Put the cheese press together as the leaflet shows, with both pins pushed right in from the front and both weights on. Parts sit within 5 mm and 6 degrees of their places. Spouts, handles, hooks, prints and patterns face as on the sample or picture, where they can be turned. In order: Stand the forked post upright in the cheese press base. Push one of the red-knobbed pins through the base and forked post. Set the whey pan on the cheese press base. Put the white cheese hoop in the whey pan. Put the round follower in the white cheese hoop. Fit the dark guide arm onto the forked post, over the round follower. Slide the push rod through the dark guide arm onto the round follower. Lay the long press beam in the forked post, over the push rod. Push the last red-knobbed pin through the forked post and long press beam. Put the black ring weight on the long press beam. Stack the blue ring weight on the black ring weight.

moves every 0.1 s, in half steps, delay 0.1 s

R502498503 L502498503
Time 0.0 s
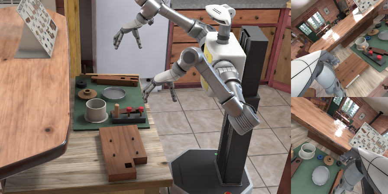C531 R493713729500600500400500496104t509490633i525612635m507613635r489613631e521681815 L531721619500600500600500504104t509510633i525388635m506387635r489387631e618729598

R502496503 L502494503
R502488503e499490496 L502486503e500488500
R504476502e498478497 L504474502e500476500
R504462502e498466497 L504464502e500464500
R504454502e499460496 L502454503e500456500
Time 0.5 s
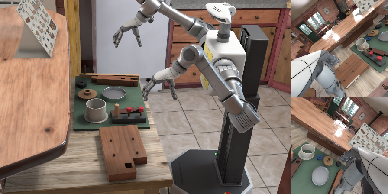C531 R493709729500600500400500496104t509490633i525612635m507613635r489613631e521678815 L531717619500600500600500504104t509510633i525388635m506387635r489387631e618726598

R502446503e502454496 L502446503e498448501
R502448503e501456494 L501446502e498450501
R502452503e499458496 L501452502e498454501
R501456502e499460496 L502456503e500458500
R501456502e499460496 L504456502e500458500
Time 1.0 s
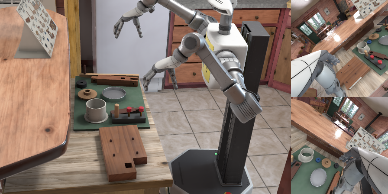C531 R493696729500600500400500496104t509490633i525612635m507613635r489613631e522667815 L531704619500600500600500504104t509510633i525388635m506387635r489387631e617714598

R502458503e498462497 L504458502e500460500
R502458503e498460497 L502456503e500458500
R502456503e498458497 L502454503e500456500
R502454503e499456496 L502452503e500454500
R504454502e499458496 L502454503e500456500
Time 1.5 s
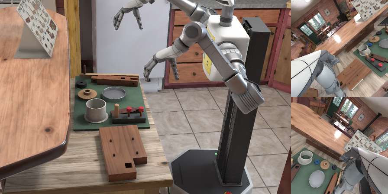C531 R493684729500600500400500496104t509490633i525612635m507613635r489613631e522653815 L531692619500600500600500504104t509510633i525388635m506387635r489387631e618700598

R504456502e499460496 L502456503e500456500
R502458503e498460497 L502458503e500458500
R502454503e498458497 L502454503e500454500
R502452503e499456496 L502452503e500452500
R502456503e499458496 L504454502e500456500
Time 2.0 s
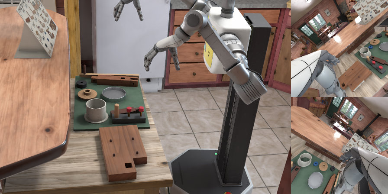C531 R493672729500600500400500496104t509490633i525612635m507613635r489613631e522641815 L531680619500600500600500504104t509510633i525388635m506387635r489387631e618689598

R502458503e498460497 L504456502e500458500
R504462502e496462498 L502462503e502462499
R504472502e496470498 L502472503e502470499
R502486503e498484497 L502484503
hold
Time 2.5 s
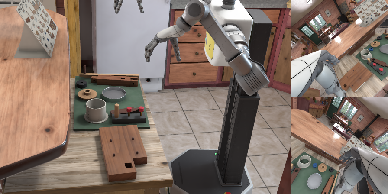C531 R493665729500600500400500496104t509490633i525612635m507613635r489613631e521632815 L531673619500600500600500504104t509510633i525388635m506387635r489387631e618681598

hold
hold
L504496502
hold
B500502500
B500506501
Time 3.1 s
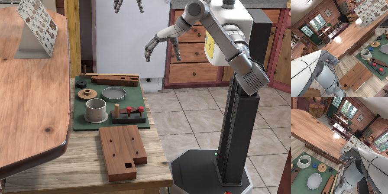C531 R493665729500600500400500496104t509490633i525612635m507613635r489613631e521632816 L531672619500600500600500504104t509510633i525388635m506387635r489387631e618681598

B500514503
B501521504
B501529505
B501535506
B501541508
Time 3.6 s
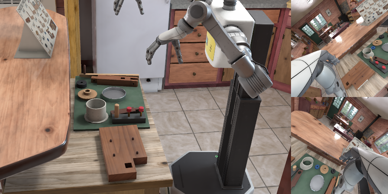C531 R493665717500600500400500494104t509490633i525612635m507613635r489613631e521632801 L533672608500600500600500506104t509510633i525388635m506387635r489387631e621681586

B502547509
B502551510
B502555510
B501558510
B501561511
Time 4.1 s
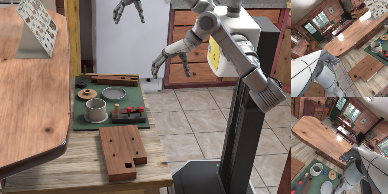C531 R495665690500600500400500491104t509490633i525612635m507613635r489613631e519632777 L537672581500600500600500509104t509510633i525388635m506387635r489387631e626681564

B501562512
B502562512
B502561511
B502559511
B501557510
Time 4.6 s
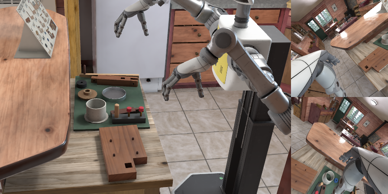C531 R499664651500600500401500487104t509490633i525612635m507613635r489613631e520632740 L546673545500600500599500513104t509510633i525388635m506387635r489387631e634681532

B501553510
B501549509
B502544508
B502539507
B501533506
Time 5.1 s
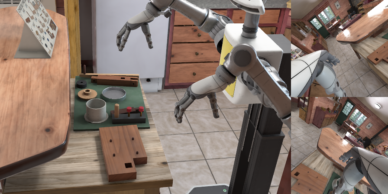C531 R503664620500600500401500484104t509490633i525612635m507613635r489613631e521632710 L554673515500600500599500516104t509510633i525388635m506387635r489387631e643681505

B501526505
B501518504
B500511502
hold
hold
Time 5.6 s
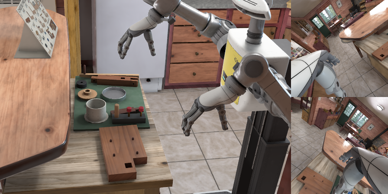C531 R505665605500600500402500482104t509490633i525612635m507613635r489613631e522632696 L558673501500600500598500518104t509510633i525388635m506387635r489387631e647680493

hold
hold
hold
hold
hold
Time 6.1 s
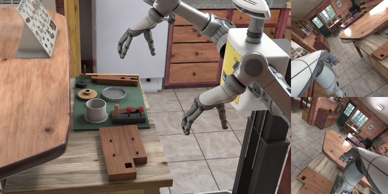C531 R505665606500600500402500482104t509490633i525612635m507613635r489613631e522632695 L558672502500600500598500518104t509510633i525388635m506387635r489387631e647681493

hold
hold
hold
R499504513m500499500r500499500
R499512526500502500500t501504501i500496501m500496500r500496500
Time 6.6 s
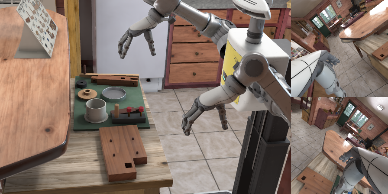C531 R505664606500600500402500482104t509490633i525612635m507613635r489613631e522632695 L558672502500600500598500518104t509510633i525388635m506387635r489387631e647681493

R494524549498508501500t501507501i500493501m500492500r500493500
R491534569497516502500t502510500i500490500m500490500r500490500
R489540583497526502500t502510500i500490500m500489500r500489500e503498562
R487542587497534502500t502510500i500491499m500489500r500489500e508492561
R488540585495538504500t502510500i500491500m500489500r500489500e513488558
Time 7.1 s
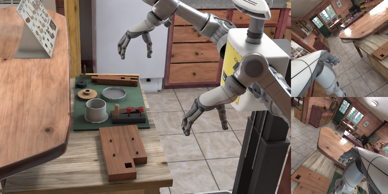C531 R502673621498600498400498497082t511502634i525600636m506600635r489600631e521634711 L558672502500600500598500518104t509510633i525388635m506387635r489387631e647681493

R488542585496538505500t502510500i500490500m500489500r500489500e513488555
R488542585496538505500t501509500i500495500m500495500r500495500e511498552
R487542587497538502500t501504500i500496500m500495500r500495500e511498549
R487542587497538502500t499500500i500499500m500499500r500498500e514494547
R488540588495538504500t500506500i500495500m500497500e513500545
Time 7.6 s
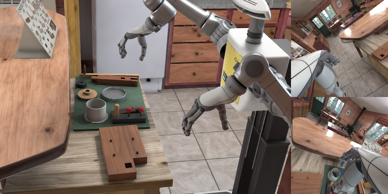C531 R499684640494600495404495528059t513514634i525590636m506589635r489589631e524633723 L558673501500600500598500518104t509510633i525388635m506387635r489387631e647681493

R490542587496538505500t500501500i500499500m500499500
R488542585498538504500t500503500i500498500m500498500e510508540
R488544585497538502500t500498500m500500499e514500537
R488542585495538504500t500499500m500500499e514508539
R488542585496538505500m500501500e508520541
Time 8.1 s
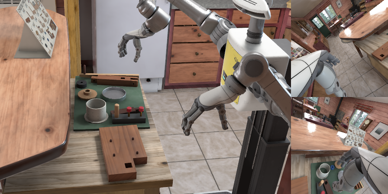C531 R495695663488599494420494559054t513516634i525587636m506586635r489588631e528633736 L558672501500600500598500518104t509510633i525388635m506387635r489387631e647681493

R487542587498538504500e505526541
R487544587497538502500e506528538
R488544585495538504500
R488546585496538505500
R487544584496538505500
